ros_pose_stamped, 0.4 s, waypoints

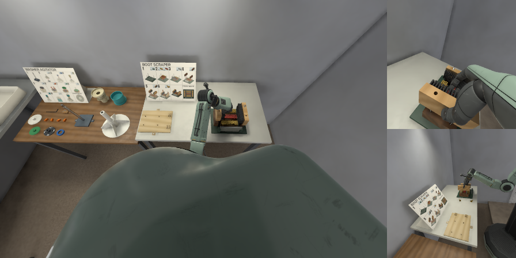R 436 -492 171, 25 -17 -95, -52 -86 2, 50, tips 20 20 149, 27 90 150, 5 89 150, -16 87 146. Base. Camera 84 -36 890, 39 -25 -89, -55 -83 0
pose: {position: {x: 0.4355, y: -0.4920, z: 0.1711}, orientation: {x: 0.953, y: -0.263, z: 0.143, w: 0.052}}
gripper: {position: 0.0497}
thumb: {thumb_x: 0.0196, thumb_y: 0.0204, thumb_z: 0.1486}
index: {index_x: 0.0273, index_y: 0.0896, index_z: 0.1499}
middle: {middle_x: 0.0048, middle_y: 0.0887, middle_z: 0.1496}
ring: {ring_x: -0.0160, ring_y: 0.0874, ring_z: 0.1457}
base: {forward: 0.0000, left: 0.0000, turn_left: 0.000}

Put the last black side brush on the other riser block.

pose: {position: {x: 0.4352, y: -0.4919, z: 0.1500}, orientation: {x: 0.952, y: -0.263, z: 0.144, w: 0.052}}
gripper: {position: 0.0347}
thumb: {thumb_x: 0.0207, thumb_y: 0.0574, thumb_z: 0.1387}
index: {index_x: 0.0269, index_y: 0.0695, index_z: 0.1450}
middle: {middle_x: 0.0056, middle_y: 0.0780, middle_z: 0.1468}
ring: {ring_x: -0.0160, ring_y: 0.0817, ring_z: 0.1441}
base: {forward: -0.0003, left: 0.0000, turn_left: 0.000}
